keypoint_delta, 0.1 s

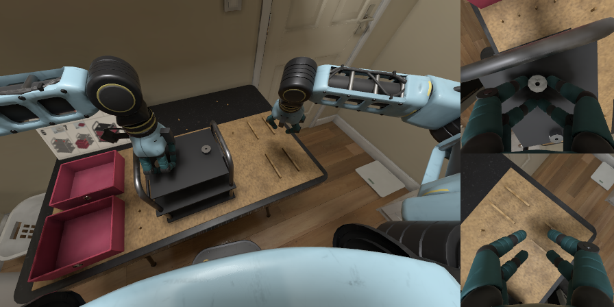R 185 375 389, 20 91 37, 87 0 -48, 30, tips 18 -23 131, 19 23 131, -19 23 131, -19 -23 131. L -174 355 220, 0 100 0, -6 0 100, 25, tips 20 21 130, 19 -21 131, -19 -7 126, -19 8 126. Base. Camera 582, 0 82 58, 100 0 0

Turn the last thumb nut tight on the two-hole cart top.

R500500500497500502505500498t500500500i500500500m500500500r500500500 L498499509477501497525501503t500502500i500499500m500498500r500502500 B500500500
